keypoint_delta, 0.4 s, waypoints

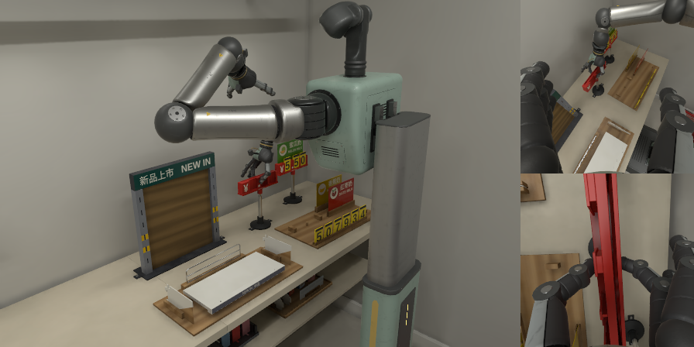R -26 667 1826, -26 95 -19, -71 -5 71, 22, tips 0 -20 144, 23 78 145, 0 20 146, -23 79 145. L -38 217 1489, 22 52 82, 95 6 -29, 126, tips 0 76 145, 23 -74 147, 0 -74 147, -23 -74 147. Base. Camera 898, -1 33 94, 100 2 0

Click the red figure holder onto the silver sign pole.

R501504500490500510511502490t500526488i500500500m500460477r500500500 L501500501500500499500499499 B500500500
